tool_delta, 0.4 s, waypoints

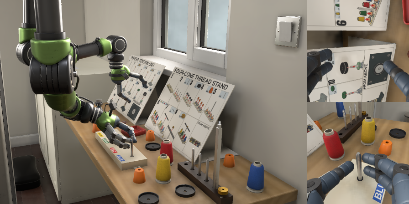R -75 434 1066, 73 41 -54, -59 -3 -81, 13, tips 0 -15 144, 12 15 146, -12 16 146. L -73 361 1460, 60 76 22, -72 64 -26, 81, tips 0 50 146, 12 -48 147, -12 -48 147. Base. Camera 513, 0 27 96, 100 -1 0

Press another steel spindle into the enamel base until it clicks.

R527505463500500501506t500496501i500503500m500502500 L499500500500500500501t500500500i500500500m500500500 B500500500
